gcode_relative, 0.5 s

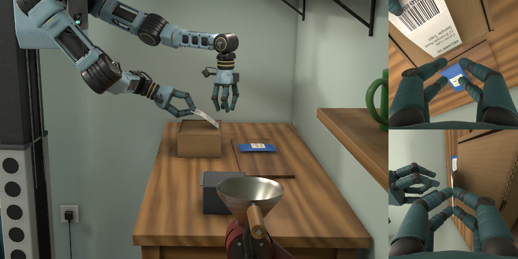R 480 80 145, 91 2 -42, -42 -2 -91, 0, tips 18 -6 130, 19 5 131, -19 5 130, -19 -6 130. L 599 85 156, 0 1 -100, 44 90 1, 17, tips 19 17 131, 19 -17 131, -19 -17 131, -19 17 131. Base. Camera 654 -1688 524, -9 97 -25, 100 9 0

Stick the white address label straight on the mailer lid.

T1 G91 G1 X-15.5 Y0.2 Z-25.0 A0.1 B8.4 C-0.1 S0.0
T2 G91 G1 X-41.0 Y-1.7 Z-24.3 A0.0 B0.0 C0.0 S17.3
